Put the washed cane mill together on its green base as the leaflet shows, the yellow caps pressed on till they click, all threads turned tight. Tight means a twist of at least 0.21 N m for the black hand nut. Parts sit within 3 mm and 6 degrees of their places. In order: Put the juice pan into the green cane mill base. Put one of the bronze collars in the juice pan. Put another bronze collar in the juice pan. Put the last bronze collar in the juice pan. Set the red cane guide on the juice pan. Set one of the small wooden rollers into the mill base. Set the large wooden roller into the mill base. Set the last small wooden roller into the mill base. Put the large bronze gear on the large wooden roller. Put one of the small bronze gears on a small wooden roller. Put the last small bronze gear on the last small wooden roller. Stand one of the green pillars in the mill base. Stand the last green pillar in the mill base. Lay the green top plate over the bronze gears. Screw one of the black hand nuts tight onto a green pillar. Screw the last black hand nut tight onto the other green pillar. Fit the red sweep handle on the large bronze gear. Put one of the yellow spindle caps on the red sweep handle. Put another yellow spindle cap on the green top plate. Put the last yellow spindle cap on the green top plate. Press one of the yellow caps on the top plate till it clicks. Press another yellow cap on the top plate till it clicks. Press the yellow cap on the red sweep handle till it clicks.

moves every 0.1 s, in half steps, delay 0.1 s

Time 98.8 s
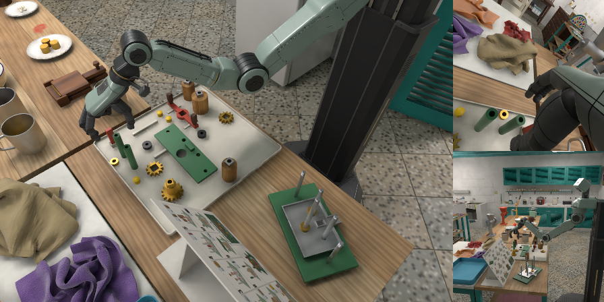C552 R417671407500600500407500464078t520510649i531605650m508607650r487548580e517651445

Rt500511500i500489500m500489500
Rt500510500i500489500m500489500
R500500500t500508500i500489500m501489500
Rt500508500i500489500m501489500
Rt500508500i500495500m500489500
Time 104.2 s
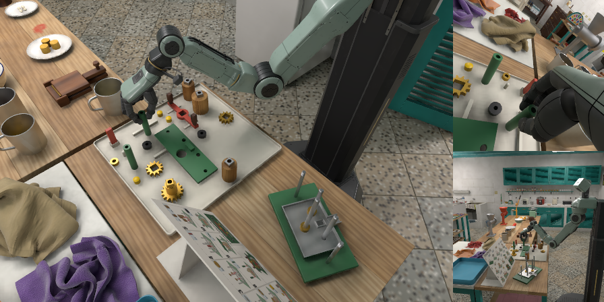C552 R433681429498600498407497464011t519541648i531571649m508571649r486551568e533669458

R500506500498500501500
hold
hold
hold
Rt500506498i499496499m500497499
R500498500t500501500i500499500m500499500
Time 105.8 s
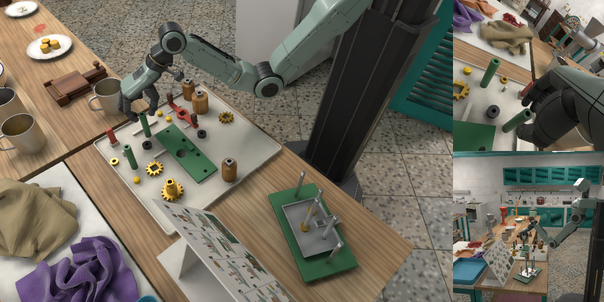C552 R433677429496600497407495464034t519530648i531583650m508583649r487549575e533669459

R455466486
R435492480r500500501
R441504483r500500501
R462504489
R484502494
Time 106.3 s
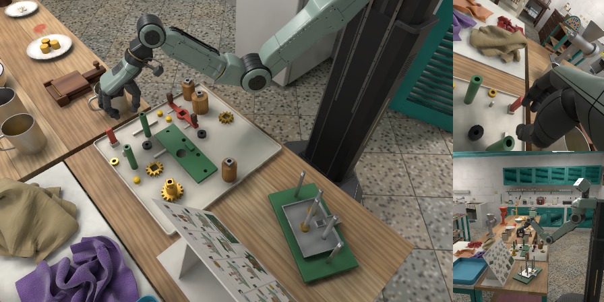C552 R420671426497600497407497464034t519530648i531583650m508583649r487548579e522659456

hold
hold
R500500500
hold
Rt500495502i499506502m500495498
Rt500483503i497520503m499481484
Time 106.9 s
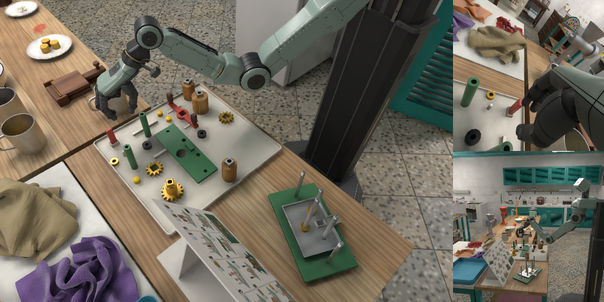C552 R419671425496600497407496464034t519530648i530583650m508583649r487548580e521658456

R500500500t500470502i495532501m499470461
Rt501467499i492533498m500477454
Rt501473496i493523495m501490463
Ri494512497m501498477
hold
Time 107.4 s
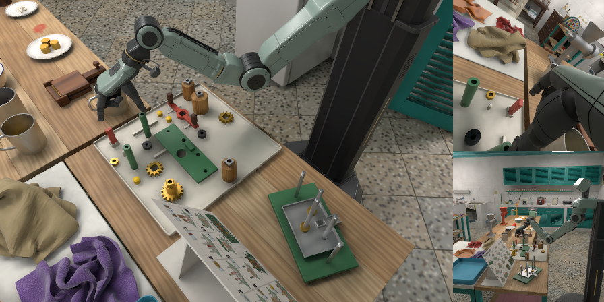C552 R419671425496600497407496464078t520491649i522622649m507553598r487548580e521658456

hold
Rm500500498
hold
Rt500502501i500497501
R498502494499508498500t500509502i500490502
R493504485496522498500t500512501i500487501
R489506476493536497500t500514501i500487501
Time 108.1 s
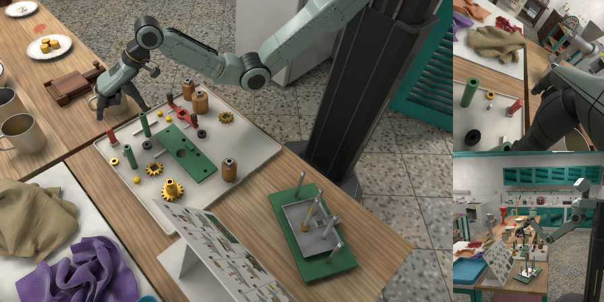C552 R419671425497600497406496466079t520489648i520622649m508552590r487548580e521658455

R489508469492546498500t500510500i500489500
R487508465492550498500t500509500i500490500
R487508465492552498500t500509499i500489494
R488510467491552501500t500510494i500489488
R490510466491552501500t500510488i501490484
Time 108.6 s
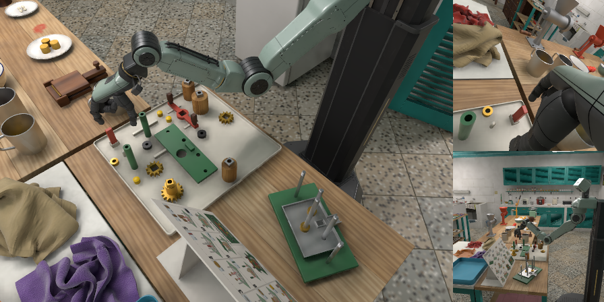C552 R415673416497599490400498508050t520507649i520601649m508552590r487548580e521656447

R490508466491552501500t501510484i502491486
R489508464491552504500t501506487i502491492
R489512464492550505500t502507491i502491497
R489510464492550505500t501508495i500497499
R490518466493550504500t501509498i501497500
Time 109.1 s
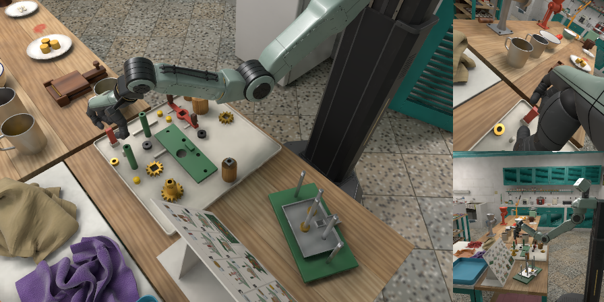C552 R412676407488598484416499555028t521522631i522585631m508552590r487548580e520651436

R491532468493548504500t499499501i500498499
R493552474494536506500t500495500i500498500
R497570488498518504500t500498499
R501570497t501504498
R501556502t500505499
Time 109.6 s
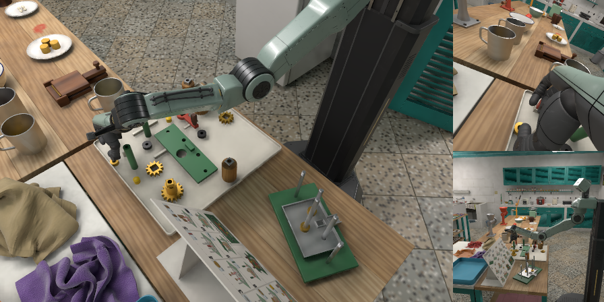C552 R409688399479597485441500581024t522524629i523582630m508552590r487548580e518643427

R501536502t500505500
Rt500502500i500497499m500500499r500500499
R500502500t500500501i500499500m501500500r500500501
Rt500499500i500499500r500500501
Rt500501500i500501500m500500501r500500501
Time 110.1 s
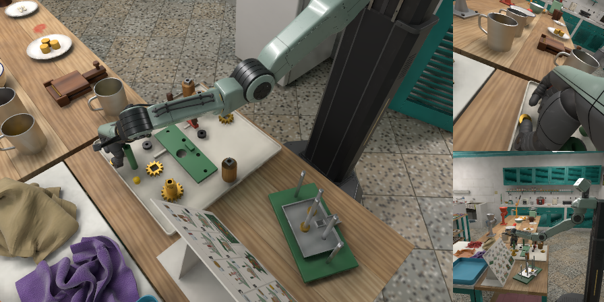C552 R410696400479597485441499581018t522530629i523581630m508552589r487548580e518644428

R500506500i500501500
R500518500r500500499
R501526502
R501524502
R500520500t500503500i500497500
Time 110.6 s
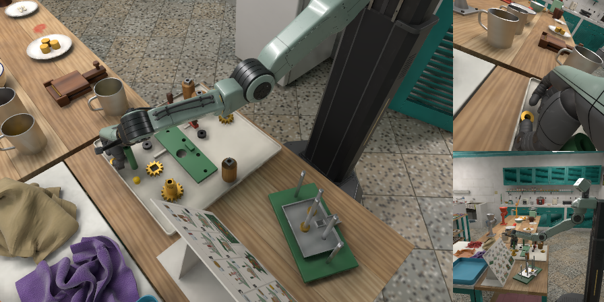C552 R410700400479597485441500581017t522531629i523581630m508552590r487548580e518644428

R500514500t500505500i500495500
R502508499
Ri500495500
R500502500i501495500
Rt500501500
